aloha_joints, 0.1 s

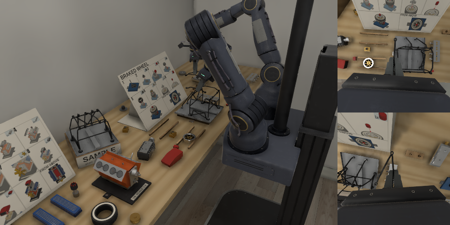R joints 1 29 -2 89 -21 63 -9, 502 -268 164, 0 0 -100, 28 -96 0, 3. L joints -12 28 48 122 -64 61 94, 352 -5 200, 43 -2 -90, -4 -100 0, 3. Torso joints 502. Base. Camera -149 1066 751, 46 -73 -50, -85 -52 -3
[-0.204, 0.484, 0.834, 2.129, -1.115, 1.064, 1.639, 0.03, 0.012, 0.507, -0.037, 1.552, -0.373, 1.091, -0.155, 0.03, 0.502, 0.000, 0.000, 0.000]

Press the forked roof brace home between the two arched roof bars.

[-0.361, 0.634, 0.793, 2.062, -1.186, 1.135, 1.811, 0.00, 0.012, 0.506, -0.037, 1.551, -0.372, 1.094, -0.155, 0.00, 0.502, 0.000, 0.000, 0.000]
